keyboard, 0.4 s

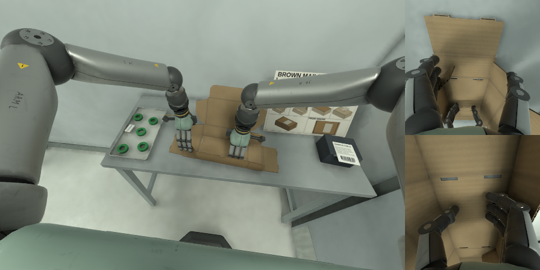R 150 598 391, -2 100 0, -19 0 -98, 52, tips 0 -35 145, 23 32 146, 0 34 147, -23 32 146. L -58 575 454, 15 99 -2, 23 -1 97, 126, tips 0 77 144, 23 -69 147, 0 -69 147, -23 -73 147. Base. Camera 619, 0 78 63, 100 0 0

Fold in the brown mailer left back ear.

R> x1 thumb 0 2 -2 index 0 0 -1 middle 0 -1 1 L> a2 f1 s25 i1 e3 j2 x16 index 0 13 -1 middle 0 14 -1 ring 0 -1 0
